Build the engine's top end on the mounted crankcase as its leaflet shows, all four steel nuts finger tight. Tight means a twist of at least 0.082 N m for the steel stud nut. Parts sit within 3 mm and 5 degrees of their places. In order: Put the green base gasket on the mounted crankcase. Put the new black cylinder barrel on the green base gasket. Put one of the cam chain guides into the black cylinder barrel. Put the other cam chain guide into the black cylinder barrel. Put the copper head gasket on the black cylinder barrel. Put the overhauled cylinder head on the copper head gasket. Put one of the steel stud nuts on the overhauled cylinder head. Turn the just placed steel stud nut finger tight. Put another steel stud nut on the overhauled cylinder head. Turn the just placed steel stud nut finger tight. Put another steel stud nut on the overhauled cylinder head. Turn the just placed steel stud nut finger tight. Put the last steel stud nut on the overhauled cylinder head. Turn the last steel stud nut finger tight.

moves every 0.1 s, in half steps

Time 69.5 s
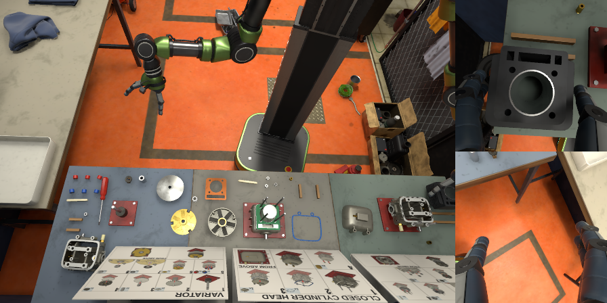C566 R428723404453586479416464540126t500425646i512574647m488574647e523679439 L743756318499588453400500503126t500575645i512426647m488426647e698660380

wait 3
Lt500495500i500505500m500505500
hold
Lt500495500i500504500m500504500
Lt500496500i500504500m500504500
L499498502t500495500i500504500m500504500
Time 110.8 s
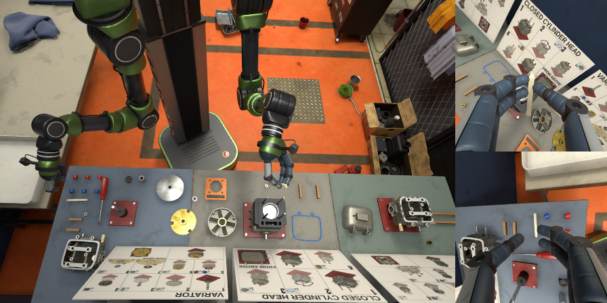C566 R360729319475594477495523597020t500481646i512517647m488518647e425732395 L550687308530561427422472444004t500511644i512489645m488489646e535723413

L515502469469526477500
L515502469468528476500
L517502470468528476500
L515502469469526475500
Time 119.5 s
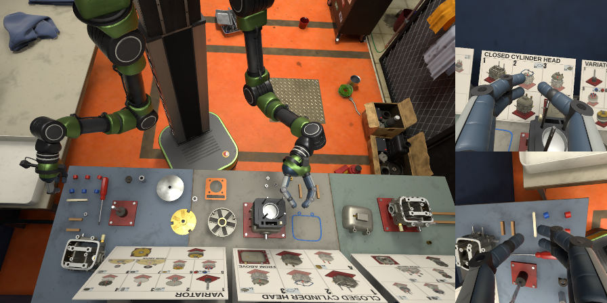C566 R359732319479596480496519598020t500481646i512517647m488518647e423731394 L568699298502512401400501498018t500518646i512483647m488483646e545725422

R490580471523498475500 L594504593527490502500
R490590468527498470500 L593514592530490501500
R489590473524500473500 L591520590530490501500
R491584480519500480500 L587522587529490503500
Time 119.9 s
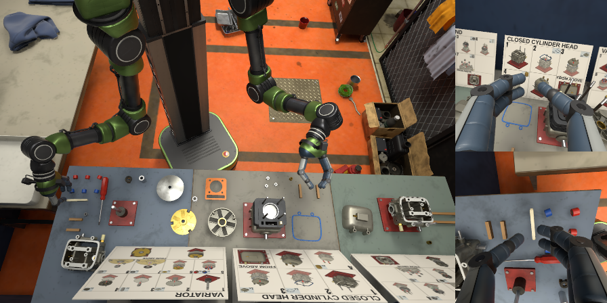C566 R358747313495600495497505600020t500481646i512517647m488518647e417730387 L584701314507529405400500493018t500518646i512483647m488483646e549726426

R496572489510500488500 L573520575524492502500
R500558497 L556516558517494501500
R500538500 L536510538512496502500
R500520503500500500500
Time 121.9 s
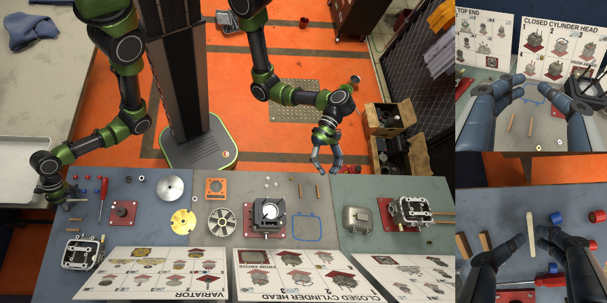C566 R359764313500600501497499600014t500484645i512515647m488515647e418730388 L596705325511541410401501488018t500518646i512483647m488483646e553725428

R499512502
R499512502
R502512501
R500512503
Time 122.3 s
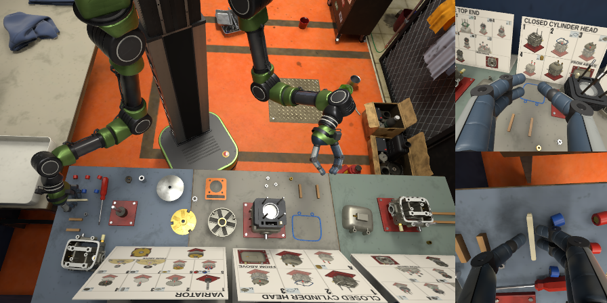C566 R358766313499600501497499600013t500484645i512515647m488515647e418730388 L596705325511541409401501488018t500518646i512483647m488483646e553725428

R500498503
hold
hold
hold
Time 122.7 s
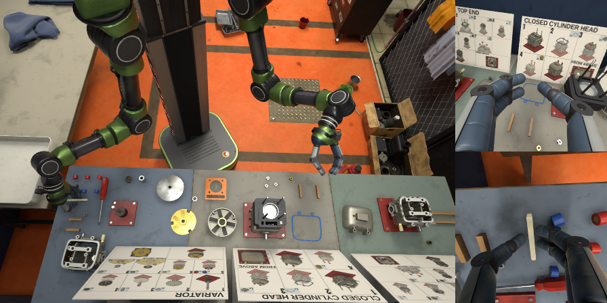C566 R359766313500600501497499600013t500484645i512515647m488515647e418731388 L596705325511541410401501488018t500518646i512483647m488483646e553725428

hold
Rt500499501
Rt500501500i500498500m500499500
Rt500504499i500496499m500496499
Rt500507497i500494498m500494498
Ri500495498m500494498
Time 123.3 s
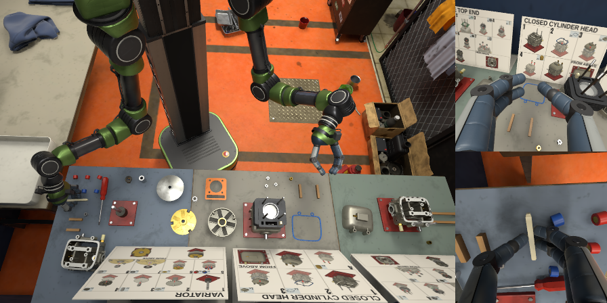C566 R358766313500600501497499600006t500488644i512511646m488511646e418731388 L596705325511541410401501488018t500518646i512483647m488483646e553725428

Ri500496499
Rt500503499
R502500501
R502502501
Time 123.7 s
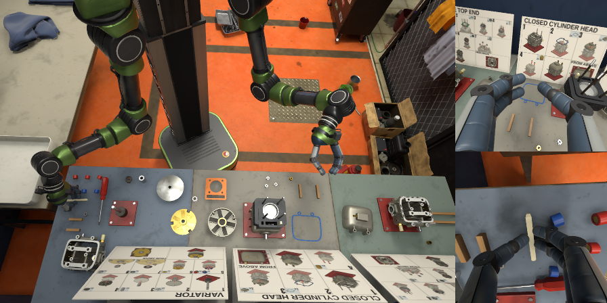C566 R359766313500600501497499600005t500489644i512510646m488511646e418731388 L596705325511541410401501488018t500518646i512483647m488483646e553725428

R500504503
R499504502
R499504502
hold
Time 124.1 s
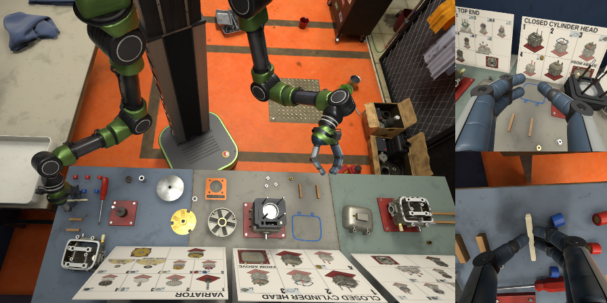C566 R359766313500600501497499600004t500489644i512510646m488511646e418730388 L596705325511541410401500488018t500518646i512483647m488483646e553725428

R500504503
R500504503501500498500
hold
hold
R500502503
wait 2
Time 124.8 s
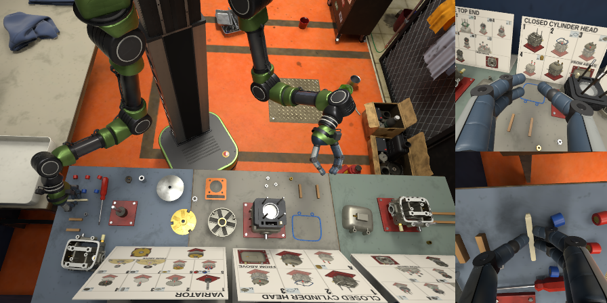C566 R359766313500600501497499600004t500489644i512510646m488511646e418730388 L596705325511541410401501488018t500518646i512483647m488483646e553725428

R499494502
R499488502
R499476502
R499466502
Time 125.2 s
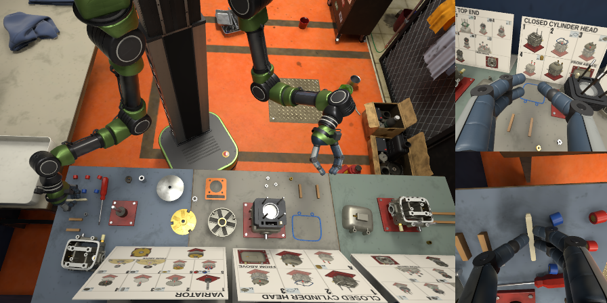C566 R358764313500600502497498600005t500489644i512510646m488511646e418730388 L596705325511541410401501488018t500518646i512483647m488483646e553725428

R500458503
R500456503
R502460501
R502470501
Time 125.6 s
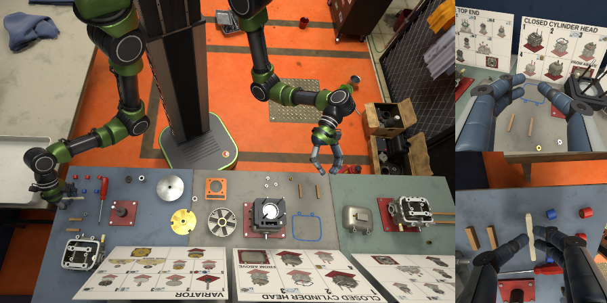C566 R359757313500600501497499600005t500489644i512510646m488511646e416730387 L596705325511541410401501488018t500518646i512483647m488483646e553725428

R502480501
R499490502
R499496502
hold
hold
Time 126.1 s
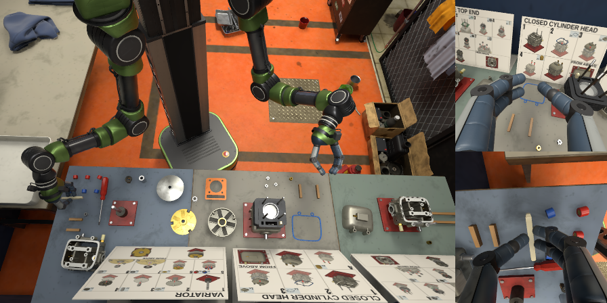C566 R359755313500600502497498600005t500489644i512510646m488511646e416730386 L596705325511541410401501488018t500518646i512483647m488483646e553725428

R507488498499498502500
R514472493496496505500
R525452485494494508500
R538434479491492508500
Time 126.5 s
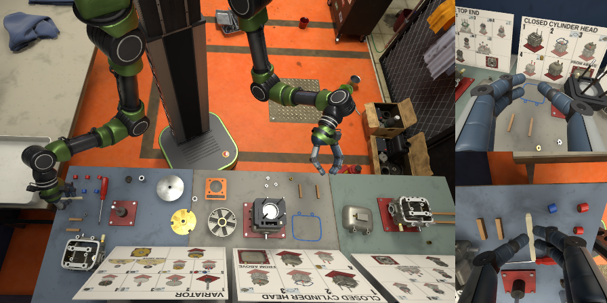C566 R361750311497600499494501600005t500489644i512510646m488511646e416730386 L596705325511541410401501488018t500518646i512483647m488483646e553725428

R551416472488488511500
R565402465486486514500
R585402459483484517500
R608408454480482518500
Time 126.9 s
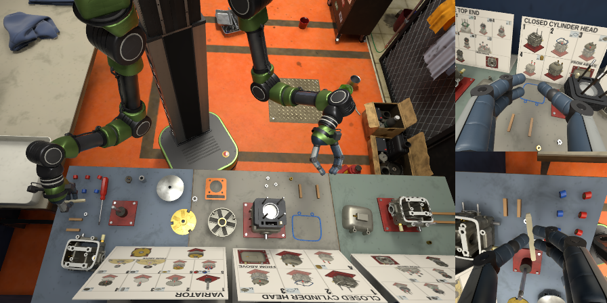C566 R373734305488599490486508599005t500489644i512510646m488511646e418730384 L596705325511541410401501488018t500518646i512483647m488483646e553725428

R629428453479480519500
R646446454476478519500
R656460455475478521500
R660466453475478521500
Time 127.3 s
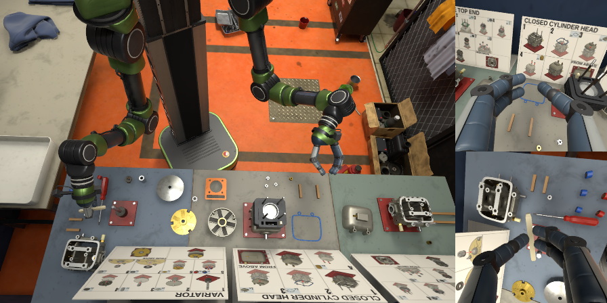C566 R398725296478594475472519594005t500489644i512510646m488511646e425731388 L596705325511541410401501488018t500518646i512483647m488483646e553725428

R662468454477478522500i500496498
R660470456477478522500
R661468461474476522500
R659466467474474522500
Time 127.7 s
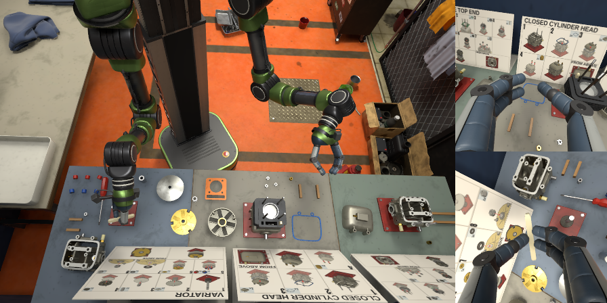C566 R426719288470586458456526586004t500489644i512510646m488511646e430732392 L596705325511541410401501488018t500518646i512483647m488483646e553725428

R657462476473472524500
R655460485471472526500
R648460492470472527500
R642458497470472527500
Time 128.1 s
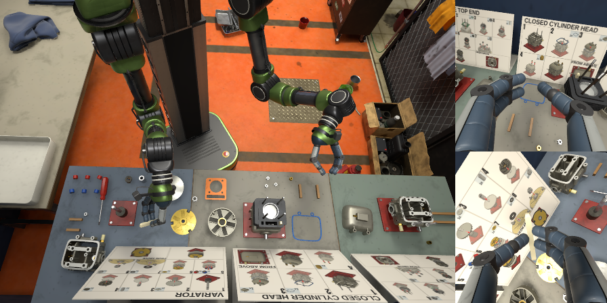C566 R453712285465572440439531573004t500489644i512510646m488511646e433732392 L596705325511541410401501488018t500518646i512483647m488483646e553725428

R637458503470472527500
R633458505471472526500
R631458507471472526500
R630460506471472526500
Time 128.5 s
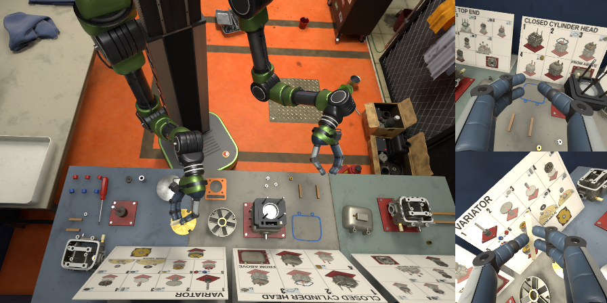C566 R476704285466554423423531556004t500489644i512510646m488511646e436731391 L596705325511541410401500488018t500518646i512483647m488483646e553725428

R631458507470472527500
R631458507470470527500
R629460507470470527500
R629464507472472528500
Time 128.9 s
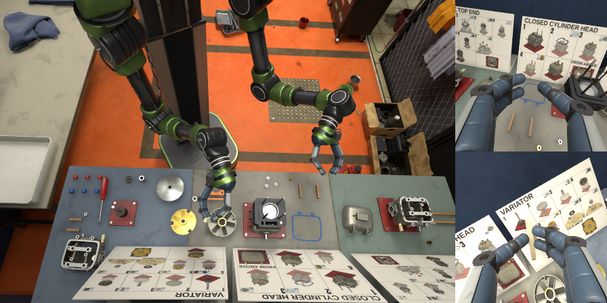C566 R499697286473534410410525536004t500489644i512510646m488511646e442730389 L596705325511541410401500488018t500518646i512483647m488483646e553725428

R627472506472472528500
R626480507473472527500
R621490506473472524500
R617500508473474524500
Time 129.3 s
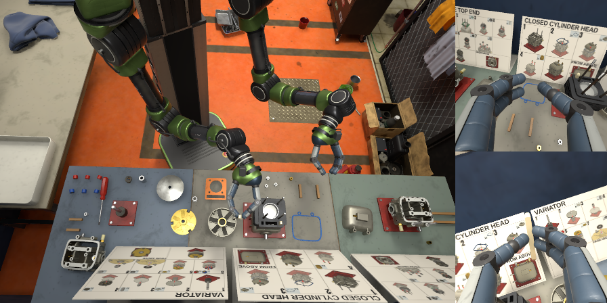C566 R522693286484515402403514518004t500489644i512510645m488511646e449729386 L596705325511541410401500488018t500518646i512483647m488483646e553725428

R612506509475476524500
R605512508477476522500
R581526505480480518500
R556542504487486513500
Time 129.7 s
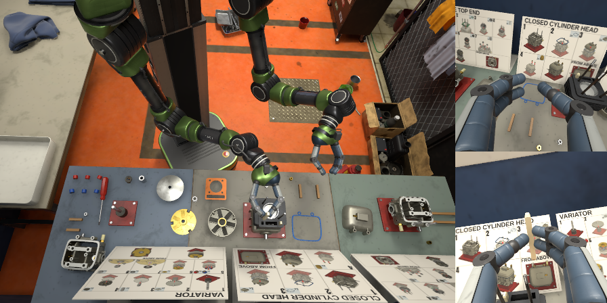C566 R540696288495500400400503505004t500489644i512510645m488511646e454727385 L596705325511541410401500488018t500518646i512483647m488483646e553725428

R529546503
R510540503497496503500
R502526501
hold
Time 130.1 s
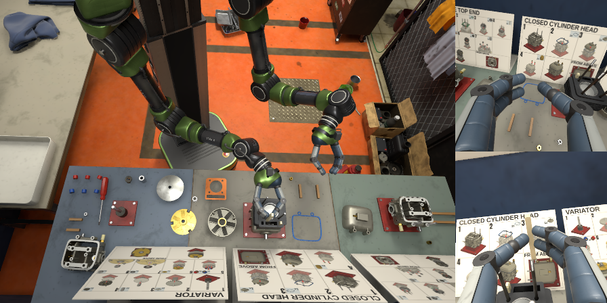C566 R542703288497498400400501503004t500489644i512510645m488511646e454728386 L596705325511541410401500488018t500518646i512483647m488483646e553725428

R497502500
hold
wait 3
R494498501
R493498499
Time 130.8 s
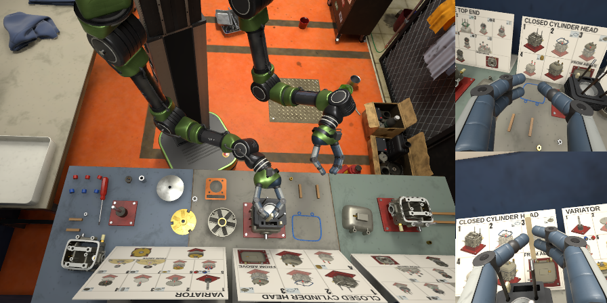C566 R542703288498498400400501502004t500489644i512510645m488511646e454728386 L596705325511541410401500488018t500518646i512483647m488483646e553725428

hold
hold
R497498500
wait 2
R499510502501500496500
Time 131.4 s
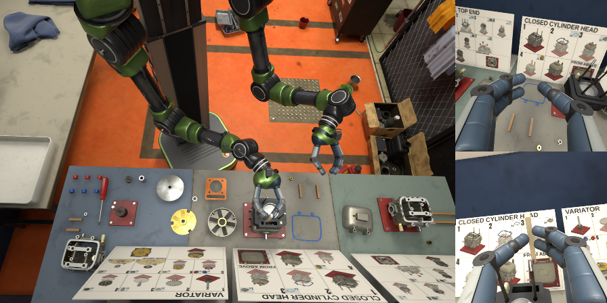C566 R542703287498498400400501502004t500489644i512510645m488511646e454728386 L596705325511541410401500488018t500518646i512483647m488483646e553725428

R499522504502500494500
R497534503
R497542503i500498499
R496546502501500498500
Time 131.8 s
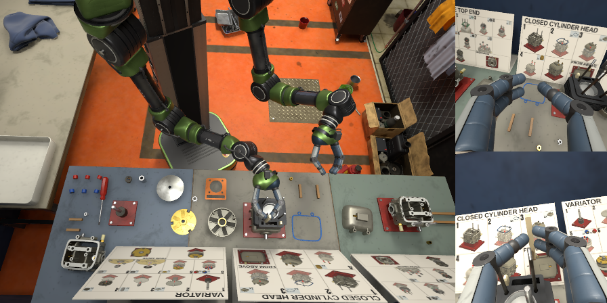C566 R542709288497499400400504503005t500489644i512510646m488511646e453728386 L596705325511541410401500488018t500518646i512483647m488483646e553725428

R497546500
R497544500
R497542500
R497538503
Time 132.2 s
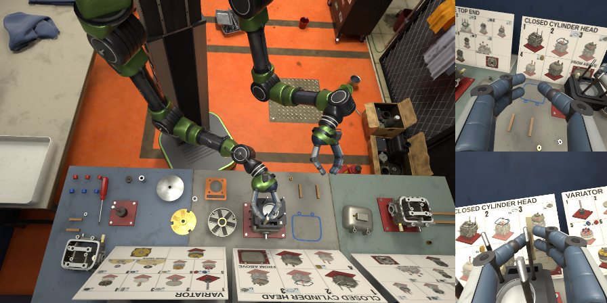C566 R542716288497499400400504503005t500489644i512510646m488511646e451729387 L596705325511541410401500488018t500518646i512483647m488483646e553725428

R497532503
R497520503
hold
hold
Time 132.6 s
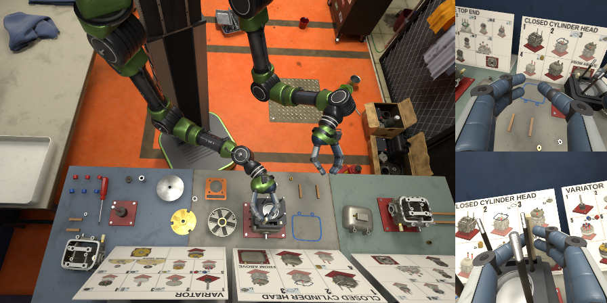C566 R542720288498499400400504502005t500489644i512510646m488511646e451729387 L596705325511541410401500488018t500518646i512483647m488483646e553725428

hold
R497500500
R497504500499500502500
R497508500499500504500
R496510502
R497512503
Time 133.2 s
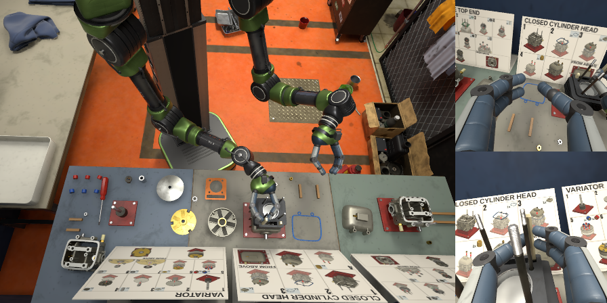C566 R542722288498499400400502502005t500489644i512510646m488511646e451729387 L596705325511541410401500488018t500518646i512483647m488483646e553725428

R499512502
R499512502
R497512500
R497512500
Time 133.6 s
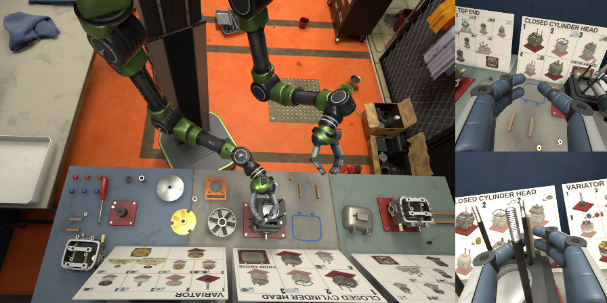C566 R542724288498499400400502502005t500489644i512510646m488511646e451729387 L596705325511541410401500488018t500518646i512483647m488483646e553725428

R497512500
R497512500
R499512502
R499510502
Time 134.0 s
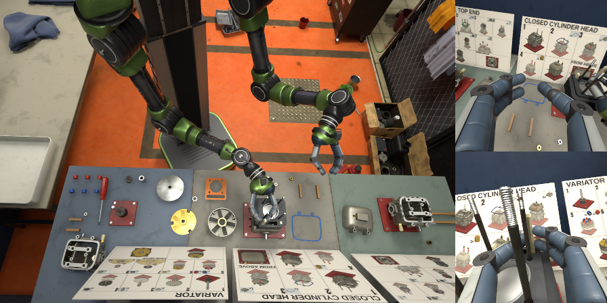C566 R542727288497499400400502503005t500489644i512510646m488511646e450729388 L596705325511541410401500488018t500518646i512483647m488483646e553725428

R499506502
hold
hold
hold
Rt500502500i500499500m500499500
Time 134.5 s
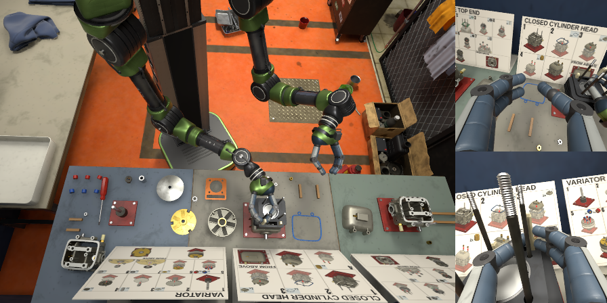C566 R542727288498499400400502502005t500489644i512510646m488511646e451729388 L596705325511541409401500488018t500518646i512483647m488483646e553725428

Rt500501500i500499500m500499500
Rt500498500i500502500m500502500
hold
hold
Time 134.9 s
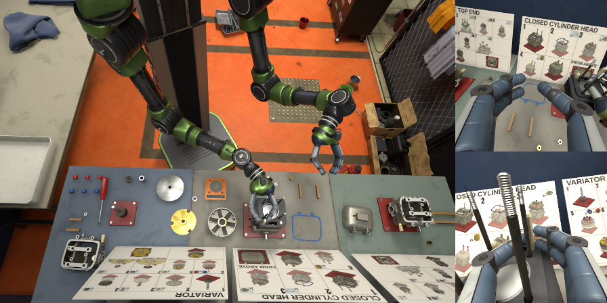C566 R542727288498499400400502502008t500487644i512512646m488512646e451729388 L596705325511541410401500488018t500518646i512483647m488483646e553725428

Ri500502500m500501500
Rt500499500i500502500m500502500
Rt500498501i500502501m500502501
Rt500498501i500502501m500502501
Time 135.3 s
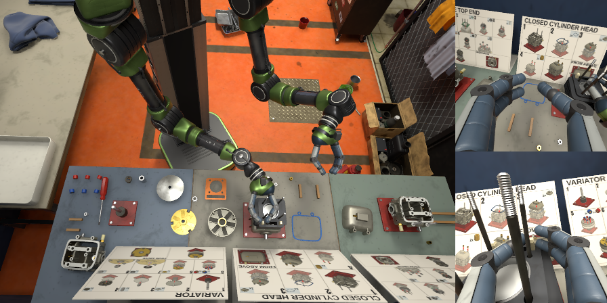C566 R542727288498499400400502502011t500485645i512514646m488514646e451729388 L596705325511541410401500488018t500518646i512483647m488483646e553725428

Rt500498501
Ri500501500m500501500
hold
R497488500
R497470500t500499500
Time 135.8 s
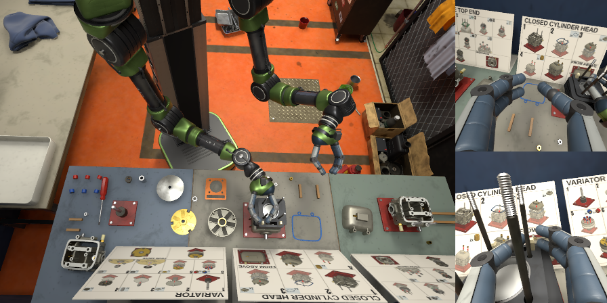C566 R542727288498499400400502502014t500484645i512515646m488515646e451729388 L596705325511541410401500488018t500518646i512483647m488483646e553725428

R497448500
R499426502
R499410502
R499400502
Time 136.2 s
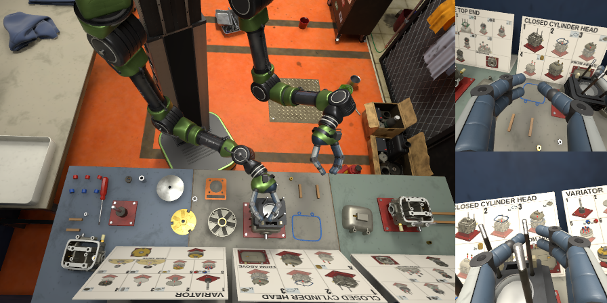C566 R542716288498499400400502502015t500483645i512515646m488515646e451729387 L596705325511541409401500488018t500518646i512483647m488483646e553725428

R485402509502500501500
R464412522509498502500
R436434540516498503500
R411462559526498503500
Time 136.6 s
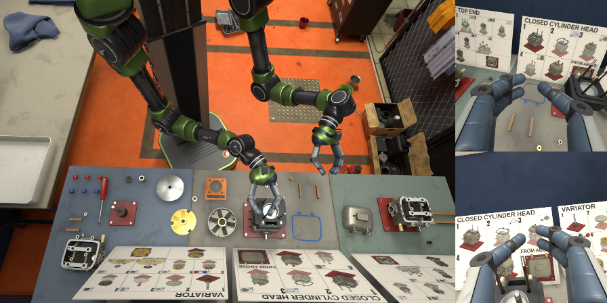C566 R537701291498504400400501502015t500483645i512515646m488515646e450729388 L596705325511541409401500488018t500518646i512483647m488483646e553725428

R396494573532498505500
R393518580536498506500
R400544581539498506500
R410568581539498506500
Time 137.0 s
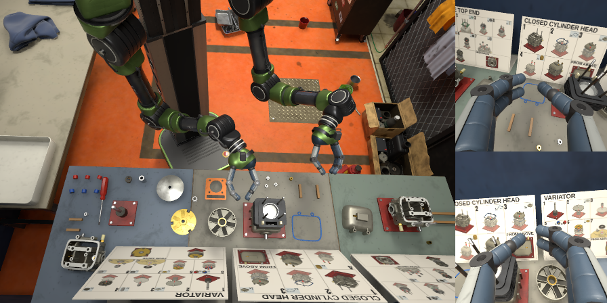C566 R520703304500524403400497499015t500483645i512515646m488515646e437732396 L596705325511541409401500488018t500518646i512483647m488483646e553725428

R423584579539498506500
R432588574536500506500
R444576562530500504500
R456556547523500503500
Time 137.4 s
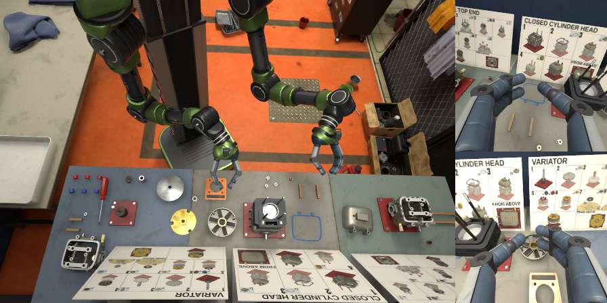C566 R508718317500544410400494497015t500483645i512515646m488515646e422731404 L596705325511541409401500488018t500518646i512483647m488483646e553725428

R473536530516500503500
R486518514
hold
hold
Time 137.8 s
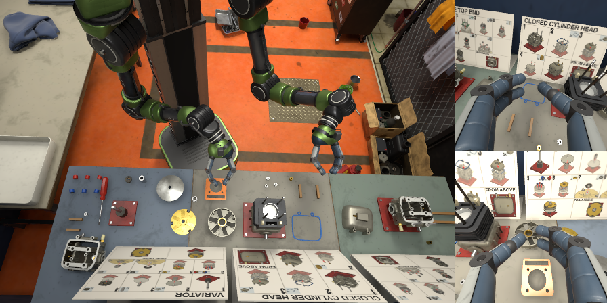C566 R504723320500550413400493496015t500483645i512515646m488515646e418731406 L596705325511541410401500488018t500518646i512483647m488483646e553725428

hold
hold
R496516505504500501500t500491500i500509500m500509500
R494538511510500500500t500483500i500517500m500517500
R489568517517500501500t500476500i500524500m500524500
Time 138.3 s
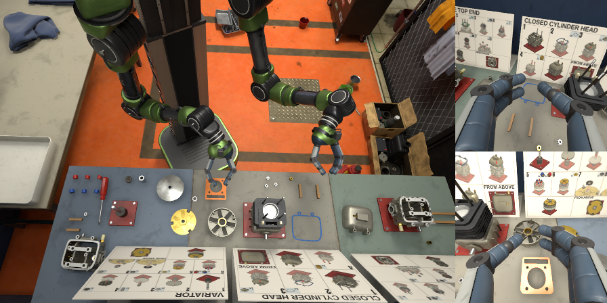C566 R504725321499552414400493496029t500476645i512522647m488522647e418731406 L596705325511541410401500488018t500518646i512483647m488483646e553725428

R488588521522500502500t500474500i500527500m500527500
R485602524525500505500t500473500i500528500m500528500
R487604523526500503500t500478500i500523500m500523500
R488600518522500502500
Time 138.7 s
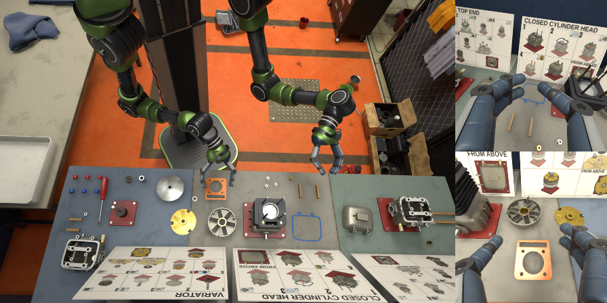C566 R502742324498563422400491495093t500444646i512554647m488555647e414730409 L596705325511541410401500488018t500518646i512483647m488483646e553725428

R491590514514500501500
R494576511
R495558506504500501500
R497534503
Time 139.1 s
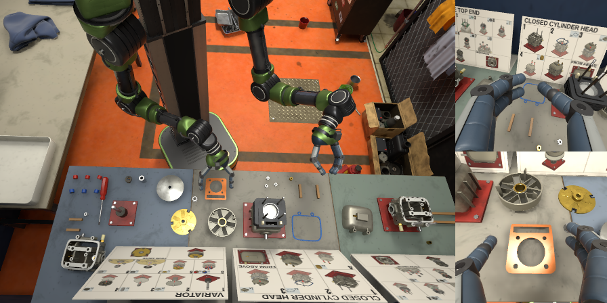C566 R501755326497568426401491495105t500438646i512560647m488561647e411729410 L596705325511541410401500488018t500518646i512483647m488483646e553725428

R499516502
hold
hold
R499498502
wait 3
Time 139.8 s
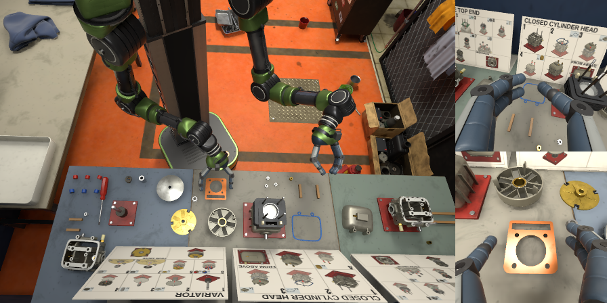C566 R501759326497568427401491495105t500438646i512560647m488561647e411729411 L596705325511541410401500488018t500518646i512483647m488483646e553725428

R502498501
hold
hold
hold
R499500502
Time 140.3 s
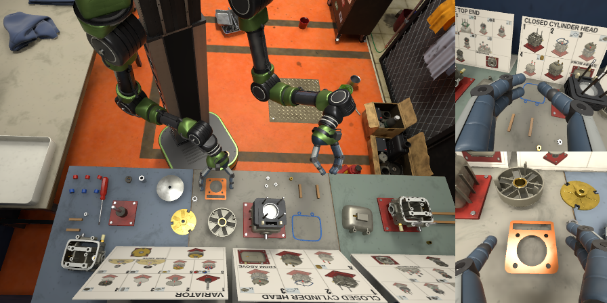C566 R501758326497568427401491495105t500438646i512560647m488561647e412729410 L596705325511541410401500488018t500518646i512483647m488483646e553725428

R497504500
R497508500
R497510500
R497512500
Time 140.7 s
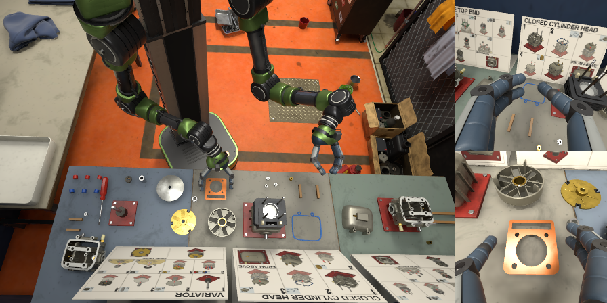C566 R501760326497568427401491495105t500438646i512560647m488561647e411729411 L596705325511541410401500488018t500518646i512483647m488483646e553725428

R497512500
R499512502
R499510502
R499510502
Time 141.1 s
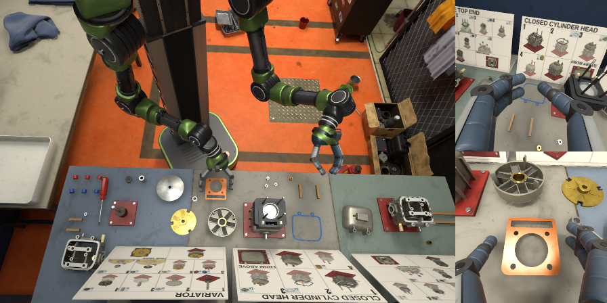C566 R501762326497568427401491495105t500438646i512560647m488561647e411729411 L596705325511541410401500488018t500518646i512483647m488483646e553725428

R499512502
R499512502
R499512502
R499512502
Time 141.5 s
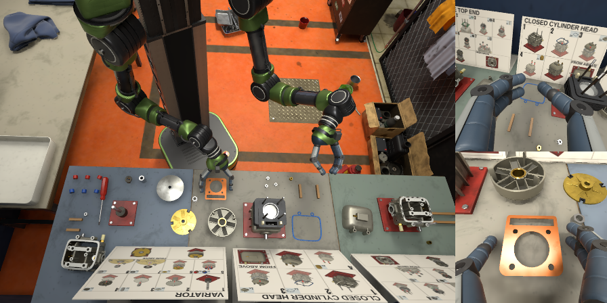C566 R501764326497568427401491495105t500438646i512560647m488561647e411729411 L596705325511541410401500488018t500518646i512483647m488483646e553725428

R499512502
R499510502
R499498502
hold
